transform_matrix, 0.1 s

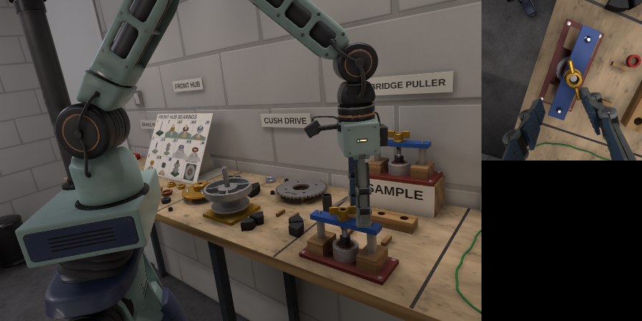R 520 -108 132, -1 1 -100, 26 97 1, 56. Base. Camera 255 -687 436, 8 96 -27, 98 -12 -14
matrix: -0.966 0.259 -0.007 0.520 0.259 0.966 0.011 -0.108 0.010 0.009 -1.000 0.132; gripper: 0.056
base: 0.000 0.000 0.000

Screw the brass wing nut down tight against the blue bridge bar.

matrix: -0.965 0.261 -0.004 0.509 0.261 0.965 0.009 -0.093 0.006 0.007 -1.000 0.130
